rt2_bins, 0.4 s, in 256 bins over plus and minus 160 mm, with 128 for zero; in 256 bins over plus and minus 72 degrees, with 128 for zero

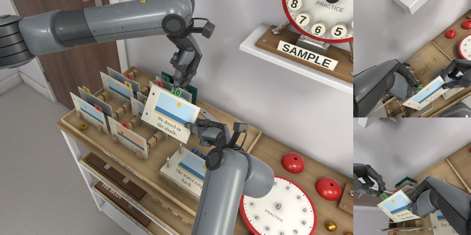R 614 -80 192, -16 97 -18, 88 6 -48, 0, tips 17 40 123, 24 54 125, 6 53 123, -13 40 59. L 653 -1 265, -48 -5 -88, -87 -10 48, 4, tips 16 -37 123, 24 -58 125, 6 -58 124, -13 -42 57. Base. Camera 252 -340 727, 50 43 -75, 67 -74 2

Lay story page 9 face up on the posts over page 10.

0 126 114 124 123 145 126 255 128 128 128 128 128 128 128 128 129 128 128 128 164 176 108 131 104 128 221 129 129 128 128 128 128 128 128 128 128 129 135 128 128 128
